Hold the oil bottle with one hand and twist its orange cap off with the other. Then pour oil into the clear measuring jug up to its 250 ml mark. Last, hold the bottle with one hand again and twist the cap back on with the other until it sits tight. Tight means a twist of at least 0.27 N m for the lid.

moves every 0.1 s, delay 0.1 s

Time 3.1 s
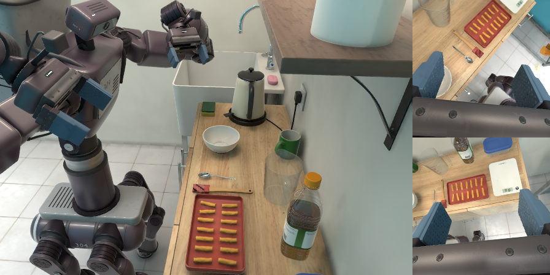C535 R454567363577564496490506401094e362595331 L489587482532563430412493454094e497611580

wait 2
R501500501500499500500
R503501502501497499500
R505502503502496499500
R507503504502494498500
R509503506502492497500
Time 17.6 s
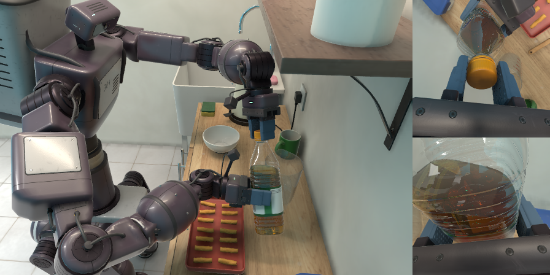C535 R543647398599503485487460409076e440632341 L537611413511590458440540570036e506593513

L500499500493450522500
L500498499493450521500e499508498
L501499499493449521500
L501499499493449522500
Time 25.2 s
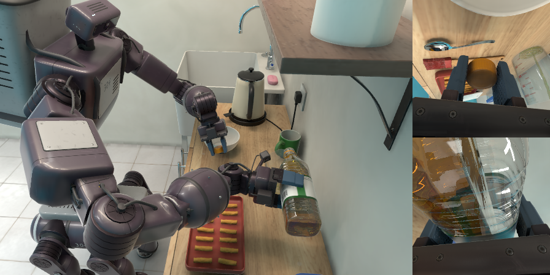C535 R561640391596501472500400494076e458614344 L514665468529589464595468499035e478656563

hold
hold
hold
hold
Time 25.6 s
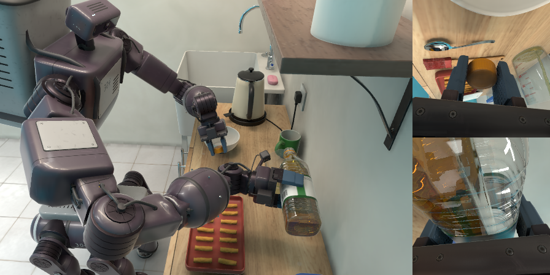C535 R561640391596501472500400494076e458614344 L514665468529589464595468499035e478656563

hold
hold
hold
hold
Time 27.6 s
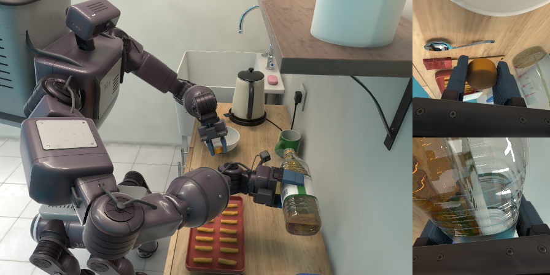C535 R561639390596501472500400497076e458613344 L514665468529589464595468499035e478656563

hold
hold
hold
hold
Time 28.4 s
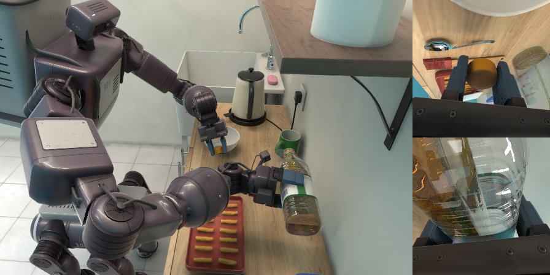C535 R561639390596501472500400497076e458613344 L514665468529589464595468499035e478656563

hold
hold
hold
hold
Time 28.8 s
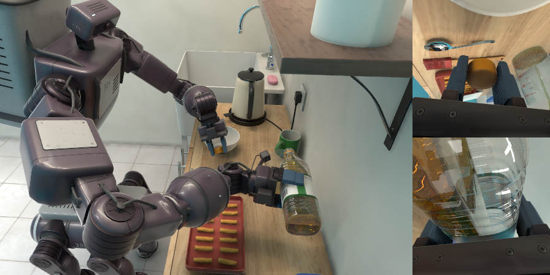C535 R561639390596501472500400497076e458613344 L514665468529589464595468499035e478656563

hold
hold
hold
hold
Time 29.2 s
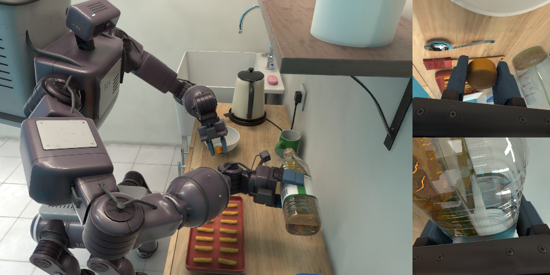C535 R561639390596501472500400497076e458613344 L514665468529589464595468499035e478656563

hold
hold
hold
hold
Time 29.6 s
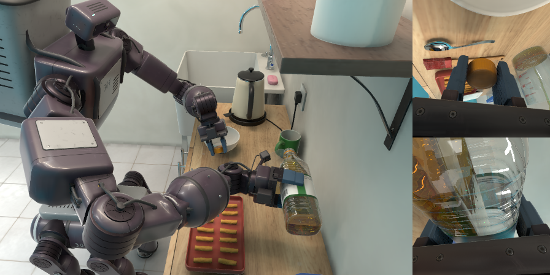C535 R561639390596501472500400497076e458613344 L514665468529589464595468499035e478656563

hold
hold
hold
hold
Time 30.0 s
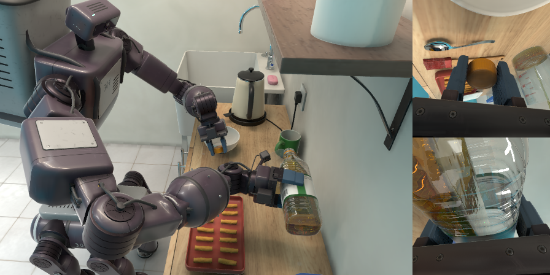C535 R561639390596501472500400497076e458613344 L514665468529589464595468499035e478656563

hold
R500499500
R500502502503500499500
R500505504506500499500
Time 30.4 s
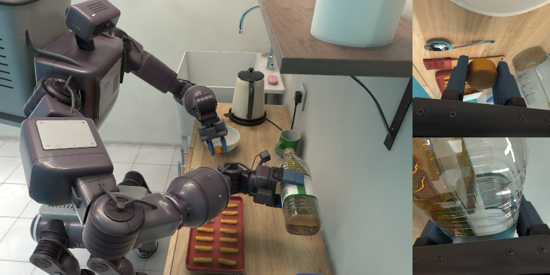C535 R561639390596501472500400497076e458613344 L514665468529589464595468499035e478656563

R500507506509500499500
R501507507511500499500
R500507507511500499500
R500508505511500499500
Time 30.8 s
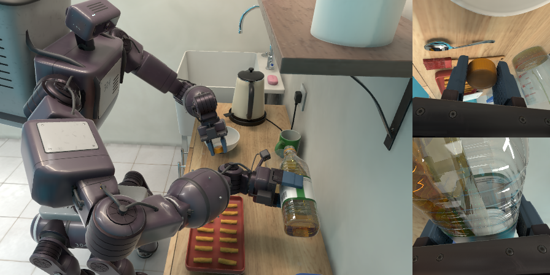C535 R561642393596504472499401484076e459617345 L514665468529589464595468499035e478656563

R500507504510500499500
R500506504510500499500
R500503503506500499500
hold
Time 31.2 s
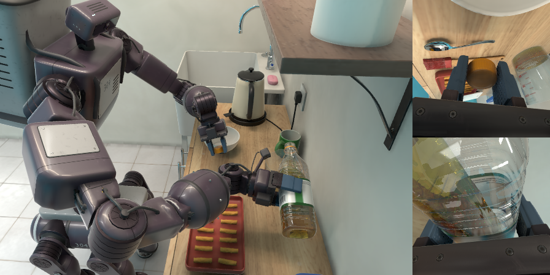C535 R561645394596507472498405469076e458620346 L514665468529589464595468499035e478656563

hold
hold
hold
hold
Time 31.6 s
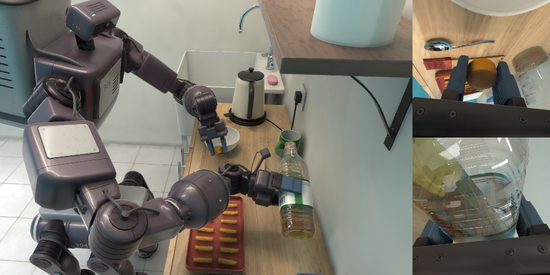C535 R561645394596507473498405468076e458620346 L514665468529589464595468499035e478656563

R499500500504500499500 L502489494499500501500
R499501501509499499500 L506478487
R498502501514499498500 L509465479499500502500
R497502501517499497500 L511459476500501502500
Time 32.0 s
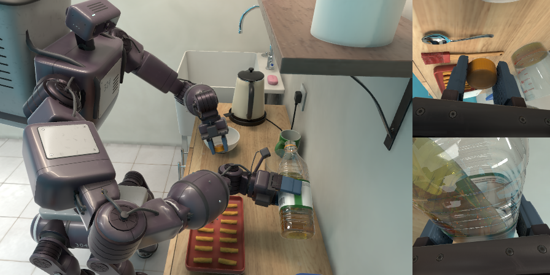C535 R561646395596508474497408460076e457621346 L515660465528589463595469499035e483653558

R492503502518499497500 L512454474499501502500e528474468
R488501503519499496500 L513453473499501502500
R483500504518498495500 L512453473499500502500
R481499505518498493500 L512453473499501502500
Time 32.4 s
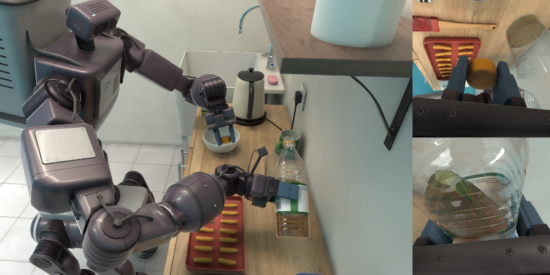C535 R558647395597511477494422437076e453625345 L520642454525589462596473498035e493642544

R479499504518497493500 L512453473499501502500
R479498505518497493500 L513453473499501502500
R479498504517498493500e483506494 L512453473499500502500
R479499505516498494500e484507495 L512453472499500503500
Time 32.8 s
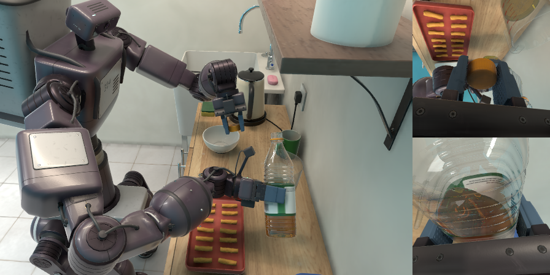C535 R551647397598508482491439421076e447628342 L524625445522589461597475497035e499632534

R484498504513498495500 L514456470498501503500
R488499503510498496500 L516460467498501503500
L517469462498502503500
R497499501502500499500 L517478460499502504500
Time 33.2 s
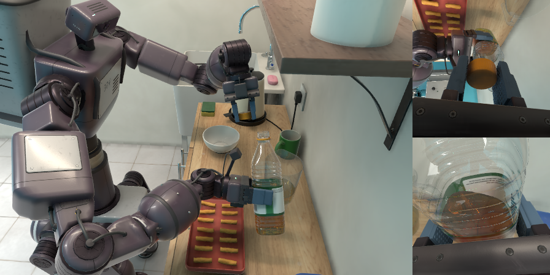C535 R543647398599504486489458410076e441631341 L531606431516590459598480496035e504614516

L515488465499501503500
L512493475499500502500
L507497487
L502499496499500500500
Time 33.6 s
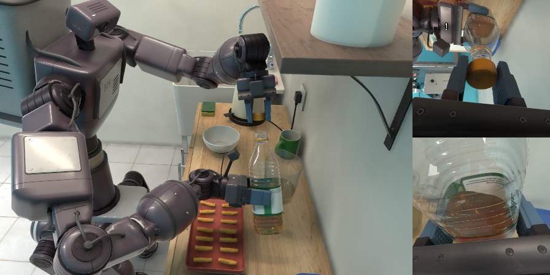C535 R543647398599504486489459410076e441631341 L536601418512590458599485495035e502605506

L500500500
hold
hold
hold
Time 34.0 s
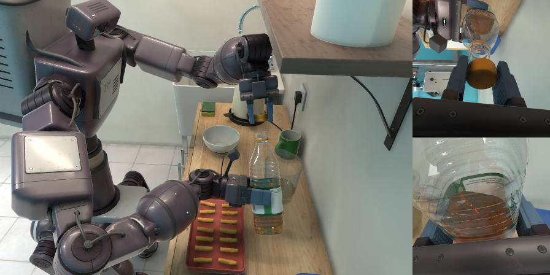C535 R543647398599504486489459410076e440631341 L536601418512590457599485495035e502605506

L500507496500500500504
L500514492
R500499500 L499517490
L499513492
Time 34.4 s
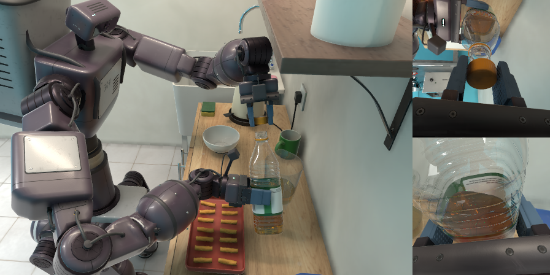C535 R543647398599504486489459410076e441631341 L536605416512590457599485495035e502607505

L500510494
L501509496
L501509496
L500511496500501500500
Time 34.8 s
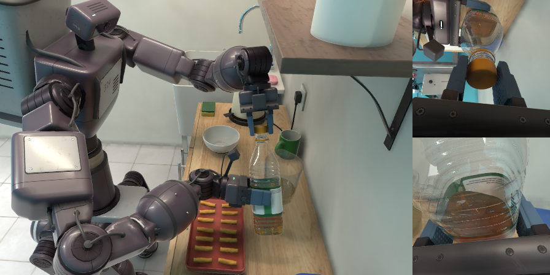C535 R543648398599505485489459410076e440631341 L537608413512590457599484495036e501608504

L500509496500504499500
L499508497501510497500
L499506498503526489500
L499506498506542482500
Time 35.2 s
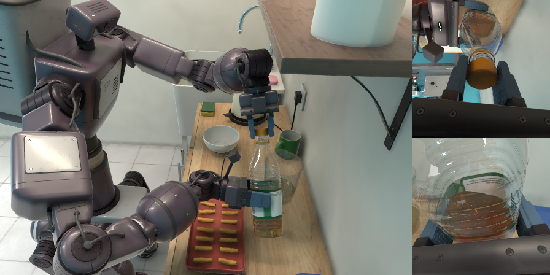C535 R543648397599506484488459410076e440631341 L537609413512589457597480487036e501608505

L499506498507552477500
L500502499507553476500e503492505
L499501500507553475500
L500501500508553475500
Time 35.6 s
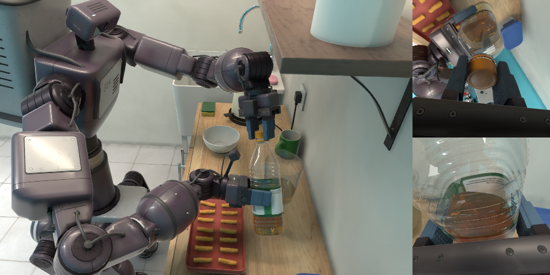C535 R543647398599505485488460409076e441631341 L537610412511589456556458429036e503604507

L500501500508553475500
L500501500508553475500
L500501500507553474500e502492503
L500501500508553474500
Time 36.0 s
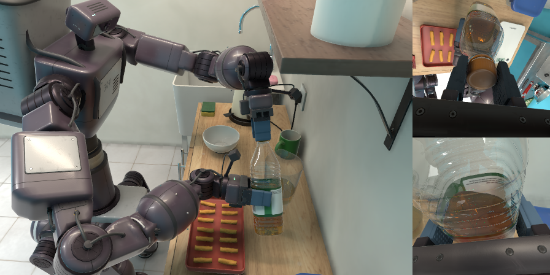C535 R543647398599505485489460409076e441631341 L537611412511589456489458410036e504601509

L500501499508553474500
L501501499508553474500
L501501499507553474500
L500501499507553474500e502495502
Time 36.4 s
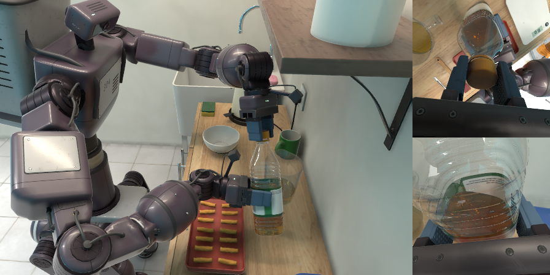C535 R544647398599504486488461409076e440631341 L537611412510590457415486450036e505597511

L500500499507553474500
L500501499507553474500
L500500499507553473500
L499500499506553473500
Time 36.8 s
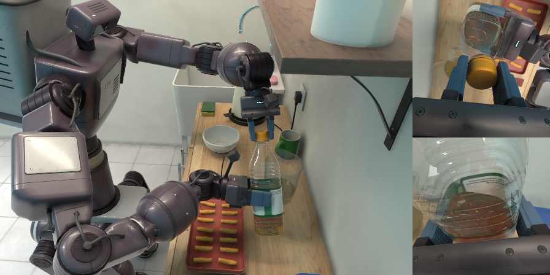C535 R543647398599504486488461409076e440632341 L537611413510590457404520521036e506594512

L499500498506553474500
L500501498506553474500e500496500
L499500498506553474500
L499500498506553474500
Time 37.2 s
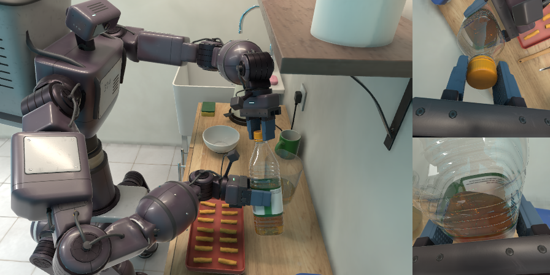C535 R543647398599503486488460409076e440631341 L537611413511590457455543578036e506592513

L499501498507553474500
L499501498506552475500
L499500499505545479500
L498500499505537483500e500500499
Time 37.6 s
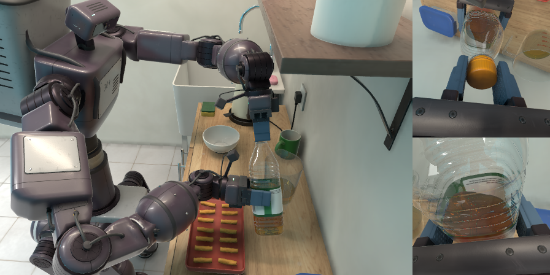C535 R543647398599503485488459410076e440632341 L537611412511590457531538587036e506589513

L498500499504528487500
L498501499503521490504
L499501500502513494500
L499500500501506497500
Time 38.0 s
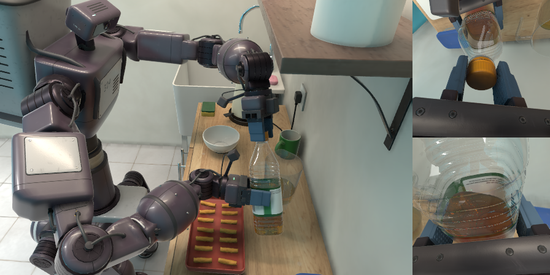C535 R543647398599503484487460409076e441632341 L537611412512589457563527573036e506590513

hold
hold
hold
hold
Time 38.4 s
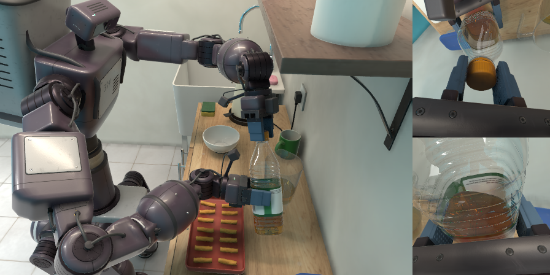C535 R543647398599504484487460409076e441632341 L537611412511589457565526571036e506590513

L499501499501501499532
hold
hold
hold
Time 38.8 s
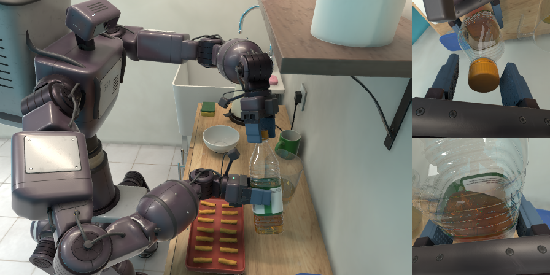C535 R543647398599504486489459410076e441631341 L537611412512590457566525571068e506589513

L499493503
L498484508
L495474516499499501500
L491471524499498501500
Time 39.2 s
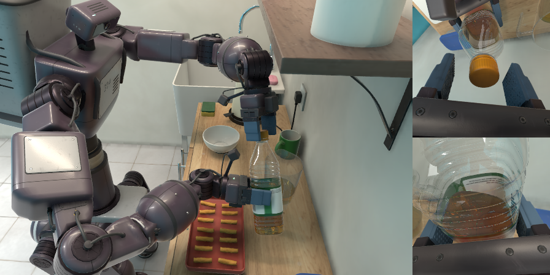C535 R543647398599504486489459410076e441631341 L536607414512590457566525571068e507587516

R503499499502501500500 L486475532499495502500
R509499494506503501500 L482483537499493504500
R517499489511504501500 L480490540499491505500
R523498486515506502500 L481494539499491505500
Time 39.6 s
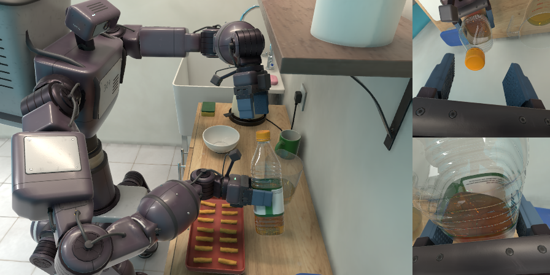C535 R545647397599505484488462408076e441632341 L531599425512589457561528574068e509585526

R526499483517507502500 L483494533499493504500
R527498483518507503500 L487496526500495503500
R527502482518507503500 L491498516500496502500
R527506483517507502500 L496499507
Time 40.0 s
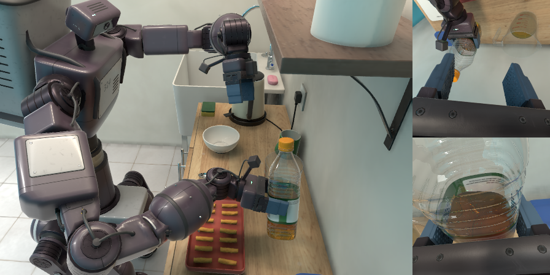C535 R556647390596515477479486403076e447633345 L525597439512589457551532580068e509585541

R523515486512505502500
R517525490506503501500
R510527493502501500500
R505524497
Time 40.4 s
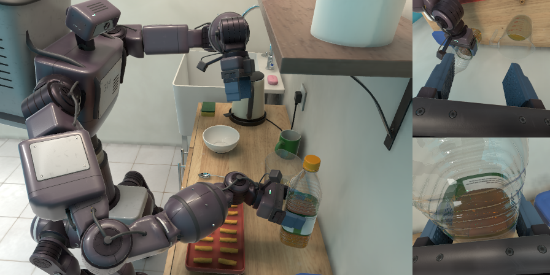C535 R565655385594520474473500404076e450638350 L524597440512589457550532581068e509585541

R502518498500500500500
R500515501
R499511500
R499505501
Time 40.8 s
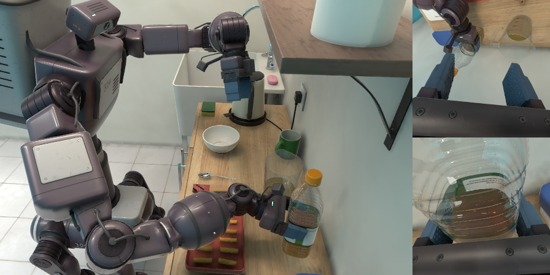C535 R566662385594521474473500404076e449641352 L524597440512590457550532581068e509585541

hold
hold
hold
R499500500500500500518
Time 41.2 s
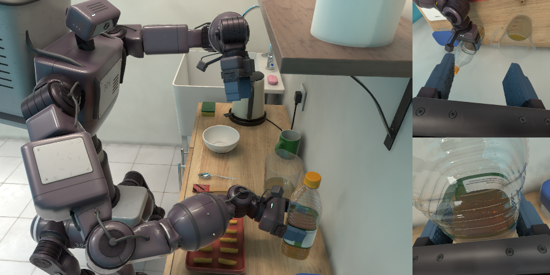C535 R566663385594521474473500404076e449641352 L524597440512590457550532581068e509585541

hold
hold
hold
R500501500
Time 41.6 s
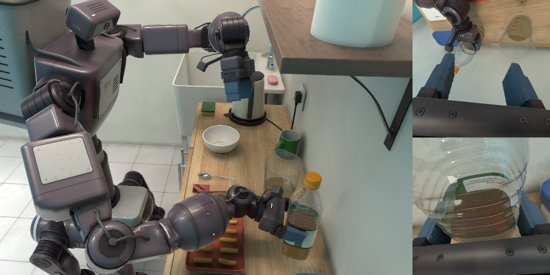C535 R566663385594520474473500404094e449641352 L524597440512590457550532581068e509585541

hold
R498500501
R486498504
R472496508
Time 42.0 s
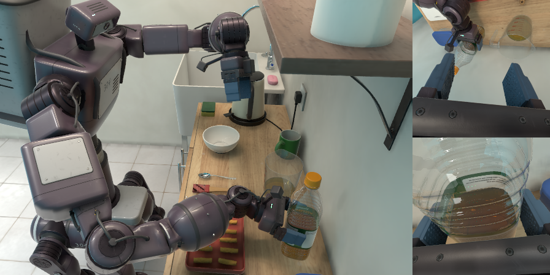C535 R565663385594521474473500404094e448641351 L524597440512590457550532581068e509586541

R459492512
R453487513
R453481514
R457475512
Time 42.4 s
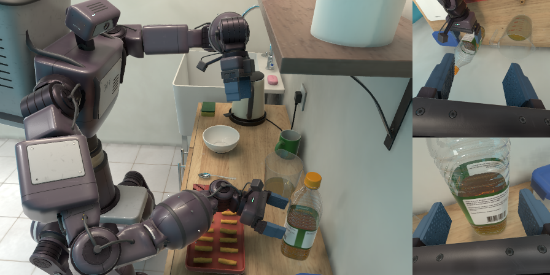C535 R549659390594521474473500404094e438640345 L524597440512590457550532581068e509586541

R466476509
R476482507
R488490504
hold
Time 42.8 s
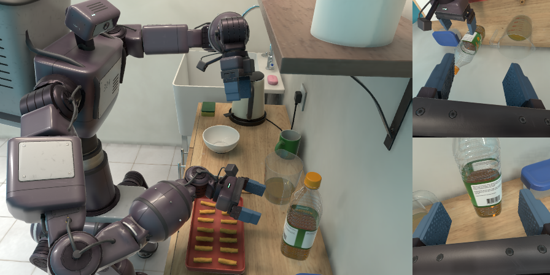C535 R536651393594521474473500404094e434638341 L524597440512590457550532581068e509585541

hold
R500500500
hold
hold
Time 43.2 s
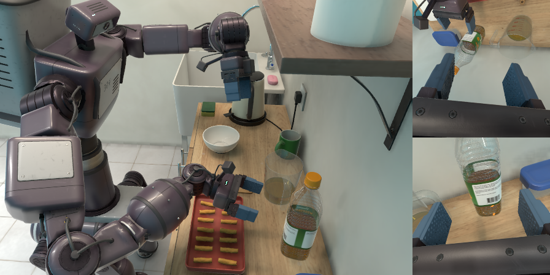C535 R536651393594521473473500404094e434638341 L524597440512590457550532581068e509585541

hold
hold
hold
hold
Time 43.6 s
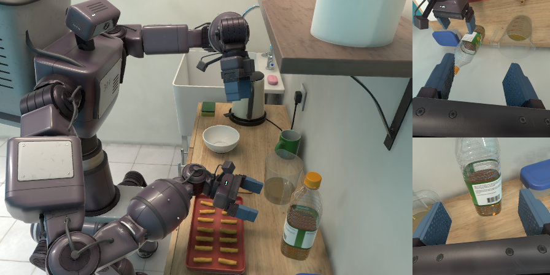C535 R536651393594521473473500404094e434638341 L524597440512590457550532581068e509585541

hold
hold
hold
hold
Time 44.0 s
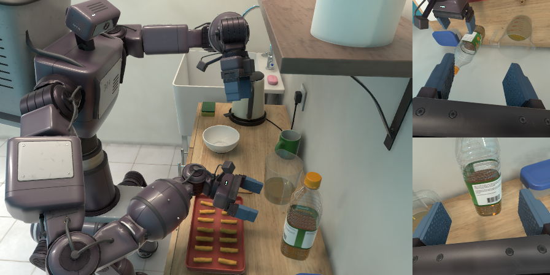C535 R536651393594521473473500404094e434638341 L524597440512590457550532581068e509585541

hold
hold
hold
hold
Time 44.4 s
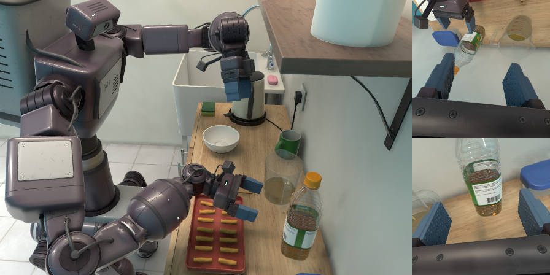C535 R536651393594521473473500404094e434638341 L524597440512590457550532581068e509585541

done
